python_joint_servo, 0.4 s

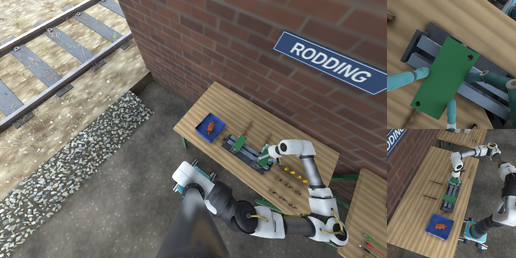R joints 71 64 -75 106 -99 90 129, 458 -282 155, 0 0 -100, -3 100 0, 58, tips 0 -48 201, 25 14 199, -25 15 200. Torso joints 470. Base. Camera 22 23 1119, 29 23 -93, 61 -79 -1
arm.servo_j([1.241, 1.119, -1.309, 1.853, -1.727, 1.573, 2.251])
arm.gripper.move(0.058)
arm.move_thumb(0.000, -0.048, 0.201)
arm.move_index(0.025, 0.014, 0.199)
arm.move_middle(-0.025, 0.015, 0.200)
torso.move(0.470)
base.move(0.000, 0.000, 0.000)

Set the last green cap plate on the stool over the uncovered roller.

arm.servo_j([1.234, 1.130, -1.307, 1.872, -1.727, 1.570, 2.293])
arm.gripper.move(0.043)
arm.move_thumb(0.000, -0.007, 0.193)
arm.move_index(0.011, -0.014, 0.191)
arm.move_middle(-0.011, -0.015, 0.190)
